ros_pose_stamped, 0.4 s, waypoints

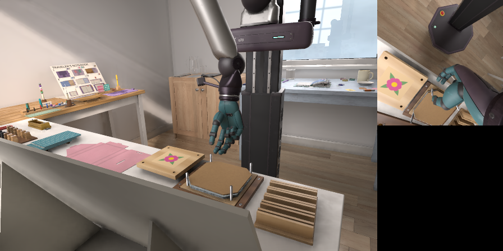R 392 -38 59, 76 -9 -64, -63 10 -77, 40, tips 15 19 124, 24 74 126, 6 74 126, -10 40 66, -21 39 59. Base. Camera 974 199 331, -83 -46 -31, -46 88 -6
pose: {position: {x: 0.3918, y: -0.0378, z: 0.0586}, orientation: {x: -0.591, y: 0.686, z: -0.313, w: 0.286}}
gripper: {position: 0.0395}
thumb: {thumb_x: 0.0146, thumb_y: 0.0195, thumb_z: 0.1242}
index: {index_x: 0.0235, index_y: 0.0739, index_z: 0.1255}
middle: {middle_x: 0.0062, middle_y: 0.0740, middle_z: 0.1256}
ring: {ring_x: -0.0097, ring_y: 0.0399, ring_z: 0.0658}
little: {little_x: -0.0213, little_y: 0.0387, little_z: 0.0592}
base: {forward: 0.0000, left: 0.0000, turn_left: 0.000}

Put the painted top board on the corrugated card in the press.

pose: {position: {x: 0.3840, y: -0.1439, z: 0.0363}, orientation: {x: -0.621, y: 0.712, z: -0.247, w: 0.216}}
gripper: {position: 0.0402}
thumb: {thumb_x: 0.0147, thumb_y: 0.0191, thumb_z: 0.1246}
index: {index_x: 0.0235, index_y: 0.0741, index_z: 0.1255}
middle: {middle_x: 0.0061, middle_y: 0.0735, middle_z: 0.1253}
ring: {ring_x: -0.0097, ring_y: 0.0399, ring_z: 0.0652}
little: {little_x: -0.0212, little_y: 0.0386, little_z: 0.0592}
base: {forward: 0.0000, left: 0.0002, turn_left: 0.000}
